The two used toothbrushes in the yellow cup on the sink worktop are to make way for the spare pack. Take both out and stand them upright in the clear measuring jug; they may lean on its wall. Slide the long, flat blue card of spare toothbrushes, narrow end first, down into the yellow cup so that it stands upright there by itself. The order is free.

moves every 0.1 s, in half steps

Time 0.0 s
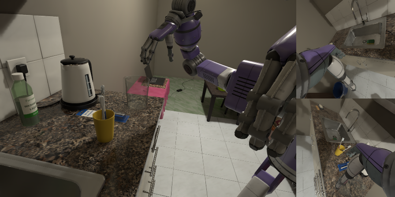C524 R511529415500600500417500445096t515488623i521606624m504606625r487607622e558541460 L540522301500600500583500555096t515512623i521394624m504394625r487393622e608501261

hold
Rm500498500
Ri498500500m500481499r500489501
Ri496500500m500456485r500458494
Ri495500500m502444462r502436467
Rm502458456r503448447
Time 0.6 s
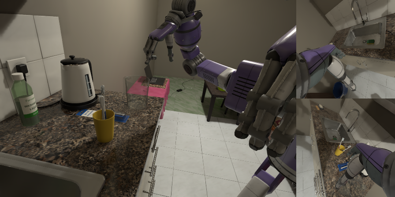C524 R511529415500600500417500445076t515488623i517605624m505553600r488551604e558541460 L540522301500600500583500555096t515512623i521394624m504394625r487393622e608501261

Ri498500500m502482468r502477457
Rm501496486r501496478
Rm500499494r500499493
Ri500499500m500500496r500500495
R493502499497502499500t500506501i499494501m500500497r500501496
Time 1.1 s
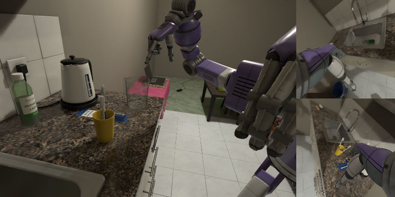C524 R511529415500600500417500445071t515488623i516605624m506544576r490539568e558541460 L540522301500600500583500555096t515512623i521394624m504394625r487393622e608501261

R482506499492504497500t500511501i499489501
R464514499481508493500t500512501i500485501
R444520497473514490500t500513500i500486500e498512501
R428526496465518487500t500513500i500487500e496514500
R415530493460520485500t500513500i500488500
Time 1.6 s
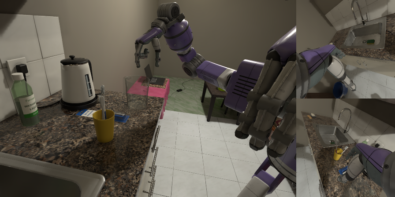C524 R497534413507597477411496455041t515507624i515583625m506544575r490540566e558543460 L540522301500600500583500555096t515512623i521394624m504394625r487393622e608501261

R413532494458520486500t500513500i500487500
R413536494458522486500t500512500i500488500
R413536494457522487500t500510500i500495500
R413534494457522487500t500499500
R416534490456522485500t500507499i501489498m500500498r500500499
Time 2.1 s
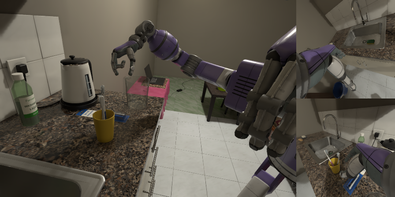C524 R474542410512579440403495475023t515519624i515572625m506544575r490540566e555544459 L540522301500600500583500555096t515512623i521394624m504394625r487393622e608501261

R421534486458522484500t500501500i500498500m500500499r500499500
R433534478460522485500t500504500m500500501r500500501
R452528472464520488500t501510498i501492498m500500499r500500499
R472520469470516492500t500501500i500501500m500500501r500501500
R489512472480512494500
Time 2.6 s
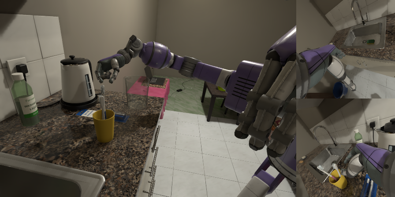C524 R461548403508554416400501492012t516527624i516565624m506544574r490540566e552544457 L540522301500600500583500555096t515512623i521394624m504394625r487393622e608501261

R498508481489506494500m500500501r500500501
R501502493495502498500
hold
hold
R501500497
R501502493
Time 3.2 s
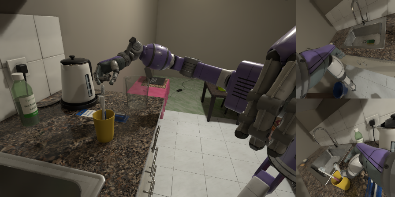C524 R461549401507551414400502493017t515524624i516569625m506544574r490540566e553545457 L540522301500600500583500555096t515512623i521394624m504394625r487393622e608501261

R500504487
R501504478
R503506468
R503508463
R504508465t500503500i500499500
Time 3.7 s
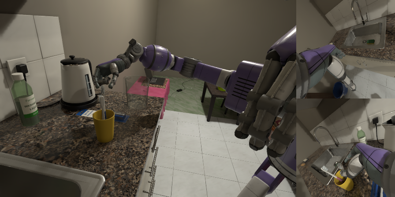C524 R461550394507551414400502493017t515524624i516569625m506544574r490540566e552545457 L540522301500600500583500555096t515512623i521394624m504394625r487393622e608501261

R503506472t500505500i500497500
R502504481
Rt500504500i500497500
Rt500504500i500496500
R500500500
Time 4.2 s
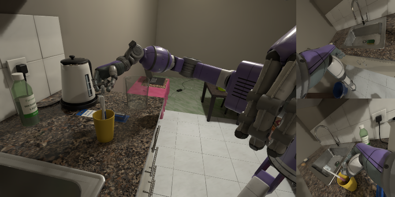C524 R462551390507551414400502493010t515529624i516566625m506544574r490540566e552545456 L540522301500600500583500555096t515512623i521394624m504394625r487393622e608501261

Rt500503500i500496500
Rt500504500i500496500
Ri500496500
Rt500504500i500496500
Rt499504500i500496500
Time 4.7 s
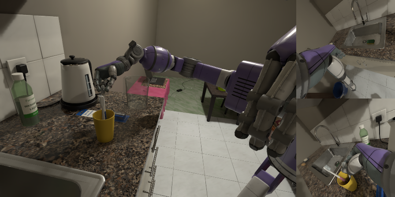C524 R462551390507551414400502493001t515535624i516560625m506544574r490540566e552545456 L540522301500600500583500555096t515512623i521394624m504394625r487393622e608501261

Ri500496500
Rt500501499i500498499
Rt501506498i501494498m500500498r500500498
Rt501511496i502490496m500500497r500500497
R500498500t501512496i502489496m500500497
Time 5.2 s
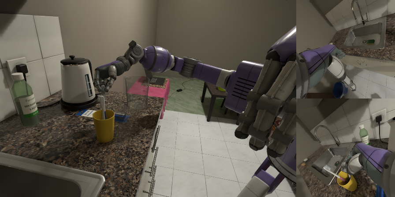C524 R462551390507551414400502493000t515537624i516557625m506544573r490540565e552545456 L540522301500600500583500555096t515512623i521394624m504394625r487393622e608501261

R500486500t501512496i502489496m500500497r500500497
R499470498m500500497r500500497
R499446498m500500497
R501424497m500500497r500500497
R502408499
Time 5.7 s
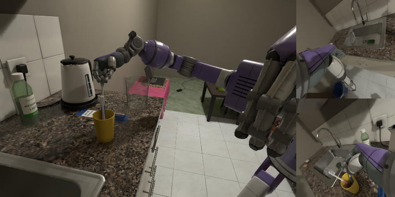C524 R462540390507551414400502493000t515537624i516557625m506544568r490540561e549543455 L540522301500600500583500555096t515512623i521394624m504394625r487393622e608501261

R502398499m500500497r500501497
R505398506503502501500
R513410514505504502500
R528430531509510505500t502512496m500500497r500501498
R542448549511516506500
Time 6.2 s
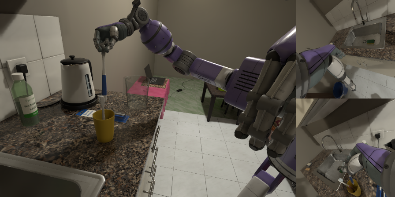C524 R464518392505554416400502496000t515537624i516557625m507544565r490541558e544538450 L540522301500600500583500555096t515512623i521394624m504394625r487393622e608501261

R557464566517520508500
R564476576519520509500
R568488581522522510500
R568494581522522510500
R567498579522522510500
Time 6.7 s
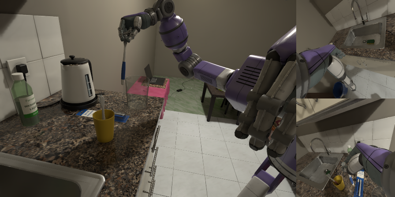C524 R481511413482568429402491517000t516537624i516557625m507544563r490542556e553543457 L540522301500600500583500555096t515512623i521394624m504394625r487393622e608501261

R567502579522522510500
R562504573521520508500e533522520
R554504565519518507500e529516515
R539502546513512505500e517512508
R524502528510508502500e511508506
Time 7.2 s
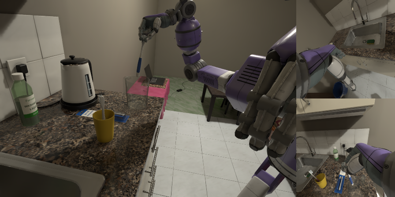C524 R496511432465576445407480532000t516537624i516557625m507544563r490542556e561550462 L540522301500600500583500555096t515512623i521394624m504394625r487393622e608501261

R510502513
R504502505
hold
hold
R499512498
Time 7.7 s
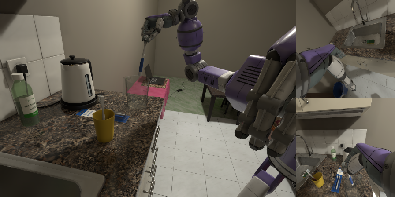C524 R497512434464577448408479533000t516537624i516557625m507544563r490542556e562550462 L540522301500600500583500555096t515512623i521394624m504394625r487393622e608501261

R500526500
R501550502
R501570502
R501586502
R502594504
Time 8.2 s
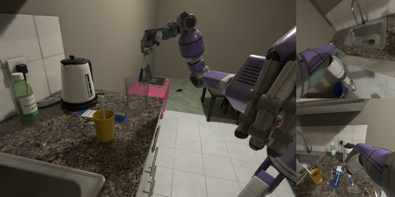C524 R497526434464577448408479533000t516537624i516557625m507544563r490542556e572560465 L540522301500600500583500555096t515512623i521394624m504394625r487393622e608501261

R502596504
R501590502
R503576501e548540495
R503562501t501509497i501492497m500501500r500501500
R501538502t500503499i500497499
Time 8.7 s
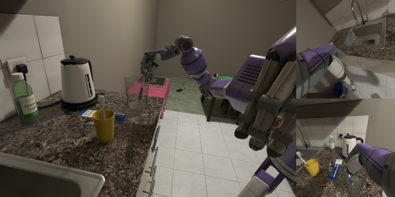C524 R498549435464577448408479533000t516537624i516557625m507544563r490542556e586573464 L540522301500600500583500555096t515512623i521394624m504394625r487393622e608501261

R500520500t500499500i500501500m500499500r500499500
R500510500i500501500m500499500r500499500
Rt500498500i500502500
Rt500498500i500502500
Rt500493500i500506500m500500502r500500502
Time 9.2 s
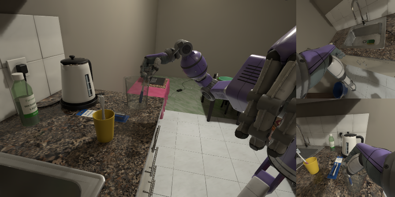C524 R498551435464577448408479533002t516535624i516560625m507544563r490542556e588575463 L540522301500600500583500555096t515512623i521394624m504394625r487393622e608501261

Rt500490500i499509500r500499505
Ri499508500m500500506r500498506
Rm500500506r500498506
Rt500497500m500500506r500500505
Ri500501500m500500505
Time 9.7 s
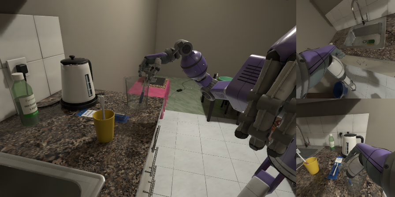C524 R498551435464577448408479533016t515525624i515569625m507543569r490540563e588575463 L540522301500600500583500555096t515512623i521394624m504394625r487393622e608501261

hold
R502490504r500500501
R505478506m499500501
R505464506
R503452501502500499500
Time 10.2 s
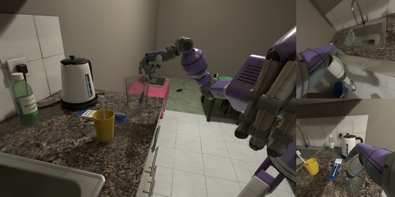C524 R498547436464577448408479533018t515524624i515570625m506543574r490540566e586573464 L540522301500600500583500555096t515512623i521394624m504394625r487393622e608501261

R494452483507502497500m500500501
R483460459513502494500
R469472433515502491500
R458482414517504490500
R453488403518504492500
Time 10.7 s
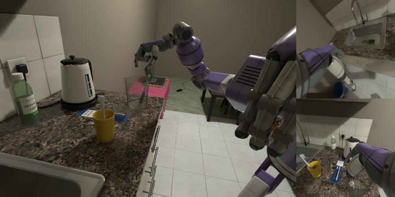C524 R493538424468585457407481533018t515524624i515570625m506543574r490540566e571559465 L540522301500600500583500555096t515512623i521394624m504394625r487393622e608501261

R452490401520504491500
R454490405520504491500
R454490405520504491500
R455488402520504491500
R455488402517504490500
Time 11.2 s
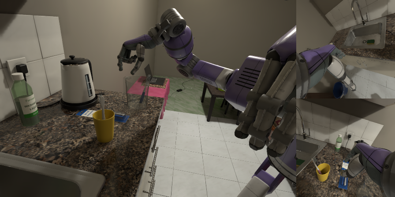C524 R480535398475594475407484533018t515524624i515570625m506543574r490540566e548540453 L540522301500600500583500555096t515512623i521394624m504394625r487393622e608501261

R453492403519504489500
R453498407520504491500e428450412
R461510421516502492500e444472422
R469522437515502493500e459482435
R477524460512502497500
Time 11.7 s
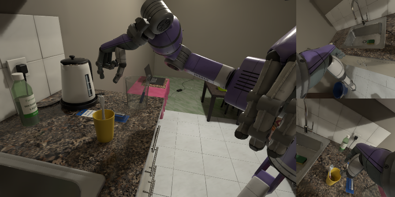C524 R470536378483598490407487533018t515524624i515570625m506543574r490540566e530529432 L540522301500600500583500555096t515512623i521394624m504394625r487393622e608501261

R487522477508502498500
R494514492
hold
hold
hold
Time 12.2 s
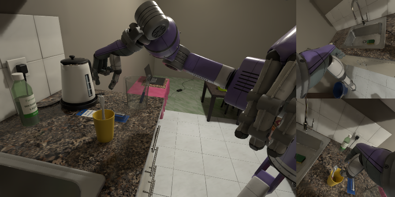C524 R468540374484599495407487534018t515524624i515570625m506543574r490540566e529528429 L540522301500600500583500555096t515512623i521394624m504394625r487393622e608501261

R501506497
R497512495
R494522492498500501500
R492530488
R494534487497500503500
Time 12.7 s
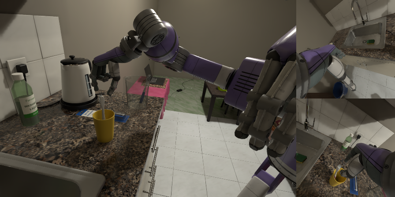C524 R467544372484599494407487534018t515524624i515570625m506543574r490540566e528530429 L540522301500600500583500555096t515512623i521394624m504394625r487393622e608501261

R494532487t500502500i500498500
R493524490t500504500i500496500
R495516494498500501500
R498508496t500503500i500496500
Rt500503500i500496500
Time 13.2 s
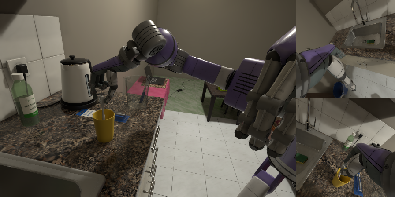C524 R465550369482598493407485534012t516528624i516566625m506543574r490540566e528531429 L540522301500600500583500555096t515512623i521394624m504394625r487393622e608501261

Ri500496500
Rt500503500i500496500
Rt499503500i500495500
Rt499503500i500495500
Rt499504500i500495500
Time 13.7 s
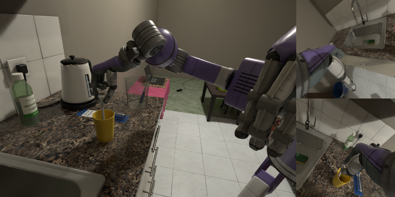C524 R465550369482598493407485534006t515531624i516561626m506543574r490540566e528531429 L540522301500600500583500555096t515512623i521394624m504394625r487393622e608501261

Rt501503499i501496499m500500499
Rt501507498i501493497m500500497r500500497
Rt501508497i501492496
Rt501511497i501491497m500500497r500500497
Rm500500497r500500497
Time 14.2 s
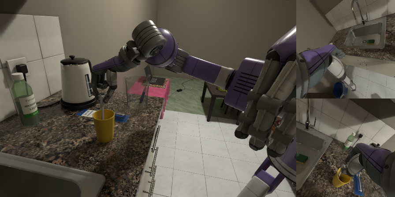C524 R465550369482598493407485534004t515532624i516559625m506544571r490540563e528531429 L540522301500600500583500555096t515512623i521394624m504394625r487393622e608501261

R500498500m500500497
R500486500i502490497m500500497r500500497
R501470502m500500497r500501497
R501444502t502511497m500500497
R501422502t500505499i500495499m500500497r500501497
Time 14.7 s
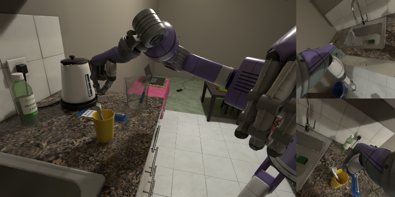C524 R465541370482598493407486534000t516540622i517552623m506544566r490541558e528529428 L540522301500600500583500555096t515512623i521394624m504394625r487393622e608501261

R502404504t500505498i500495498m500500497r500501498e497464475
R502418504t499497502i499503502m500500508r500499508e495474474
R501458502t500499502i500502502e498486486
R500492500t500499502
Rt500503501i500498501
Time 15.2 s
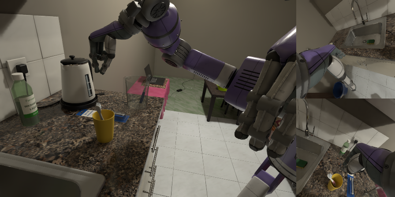C524 R466528370482598493407486534000t515538624i517553625m506544574r490540566e527523423 L540522301500600500583500555096t515512623i521394624m504394625r487393622e608501261

R500500500t500501500i500499500 L500500500
R499510498502496499500t500493500i499509500
R500526496505490496500t500486500i499514499
R501544493508482494500t500486500i498517499
R502560490512476492500i499511500
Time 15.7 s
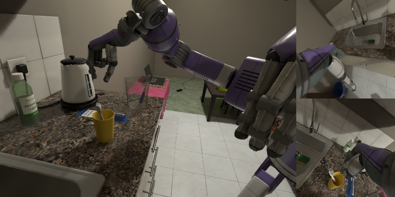C524 R466533370485599495405487527011t515528624i516565625m506544574r490541566e528525425 L540522301500600500583500555096t515512623i521394624m504394625r487393622e608501261

R503558492512476492500
R501546493508480494500i500501500
R500528496505488496500
hold
hold
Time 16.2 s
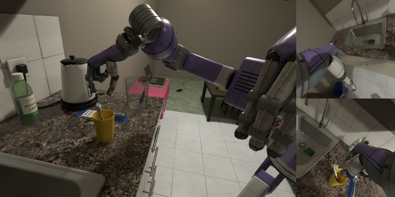C524 R467543368490600500401490512018t515524624i515569625m506544574r490541566e528528427 L540522301500600500583500555096t515512623i521394624m504394625r487393622e608501261

R499504498
R498512496
R497522493
R495530489
R495536489
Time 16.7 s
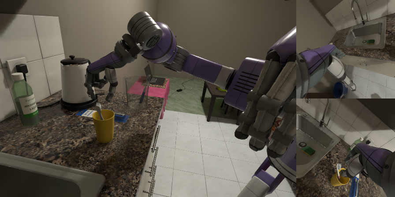C524 R466548367490600500401490512018t515524624i515569625m506544574r490541566e527529427 L540522301500600500583500555096t515512623i521394624m504394625r487393622e608501261

R495534489t500503500i500497500e495520498
R496526491t500505500i500495500e494518496
R497518493t500505500e497510497
R498508496t500505500i500495500e501502502
Rt500504500i500495500e500500500
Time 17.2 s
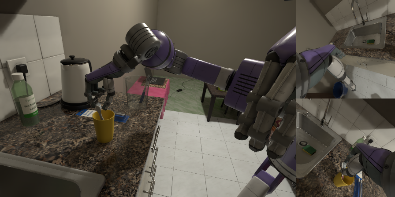C524 R465554365490599500401490512009t515530624i515564626m506544574r490541566e526532426 L540522301500600500583500555096t515512623i521394624m504394625r487393622e608501261

Rt500504500i500495500
Rt500504500i501495500
Rt500504500i501495500
Rt500504500i501495500
Rt500504500i500495500
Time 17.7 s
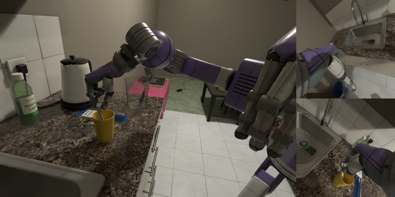C524 R465554365490600500401490512001t515535625i516557626m506544574r490541566e526532426 L540522301500600500583500555096t515512623i521394624m504394625r487393622e608501261

Rt500502499i500497499
Rt500507498i501492497m500500498r500500499
Rt501512496i502488495m500500497r500500497
Rt501513495m500500497
Rt501514495i502488495m500500497r500500497
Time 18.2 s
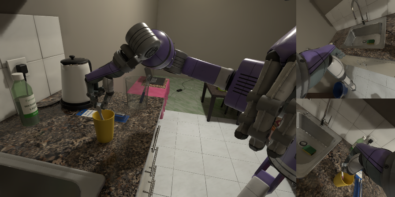C524 R465554365490600500401490512000t515535624i516555625m506544571r490541563e526532426 L540522301500600500583500555096t515512623i521394624m504394625r487393622e608501261

R500498500m500500497r500500497
R500486500t501513496m500500497
R501470497m500500497r500500497
R502444495
R501422493m500500497r500501497
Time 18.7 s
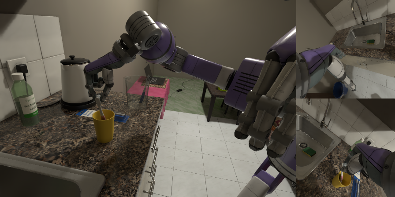C524 R465545364490600500401490512000t515536624i516556625m506544567r490541559e526529425 L540522301500600500583500555096t515512623i521394624m504394625r487393622e608501261

R501406493
R501398493
R503402501499504503500m500500497r500501498e502456466
R505406515499510503500
R508426540496518502500e517460499
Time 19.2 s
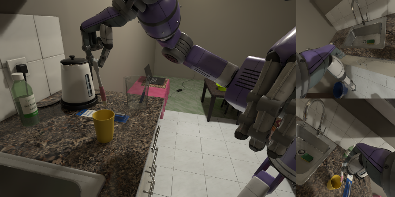C524 R466522364489599499402490515000t515536624i516556625m507544563r490542556e527517416 L540522301500600500583500555096t515512623i521394624m504394625r487393622e608501261

R511444566493526503500e528460527
R513460589491532504500e534468546
R515470599490536502500e538476553
R518476604490540502500e540482554
R517482602490540502500e539486550
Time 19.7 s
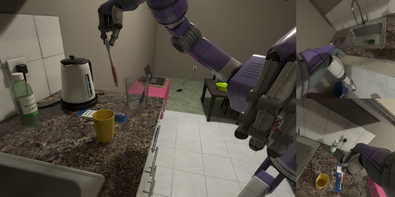C524 R470510390485599494413490548000t515536624i516556625m507544563r490542556e536509427 L540522301500600500583500555096t515512623i521394624m504394625r487393622e608501261

R516490605490540502500e538494549
R517494607490540502500e538498549
R518500606490540502500e536502545
R518502604491540504500e537504542
R517504607491540504500e534508539
